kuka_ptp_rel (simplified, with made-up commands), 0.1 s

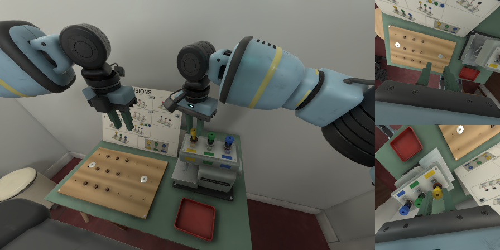R joints 129 0 -86 75 99 -97 96, 498 65 219, 0 0 -100, 34 94 0, 25. L joints 137 58 -88 115 107 -101 59, 439 275 248, -1 0 -100, 1 -100 0, 31. Torso joints 385. Base. Head 13 41. Camera 204 19 503, 73 17 -66, 23 -97 0

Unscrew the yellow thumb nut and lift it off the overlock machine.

R: PTP_REL {A1 -0.58, A2 -0.04, A3 0.87, A4 0.05, A5 -0.86, A6 -0.67, A7 -11.74}
R: GRIP(18.4)
